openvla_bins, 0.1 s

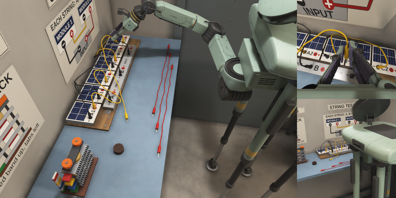R -179 -327 1175, -73 48 49, -3 -73 68, 11. Camera 806, -1 -68 -74

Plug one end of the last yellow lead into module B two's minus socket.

124 133 141 128 129 138 17
